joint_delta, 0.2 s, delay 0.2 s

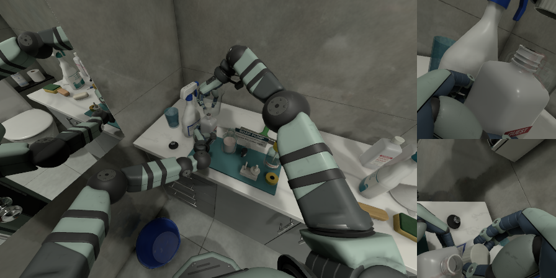R joints 112 7 42 27 28 -79 -104, 644 -123 224, 0 0 -100, 11 99 0, 22, tips 13 20 104, 20 54 106, 6 56 105, -9 36 47. L joints 76 3 71 75 -15 62 -8, 643 -124 93, 64 -72 -27, -75 -66 -3, 58, tips 15 -5 104, 18 -76 105, 4 -75 105, -10 -75 102. Torso joints 735. Base. Head -12 48. Camera 132 -17 606, 65 -14 -75, -21 -98 0

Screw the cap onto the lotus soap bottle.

R497517516539514536480485t501518495i500493498m499489495r500500500 L497500501498503498501485t498470495i499517499m500511499r500504500 B500500500
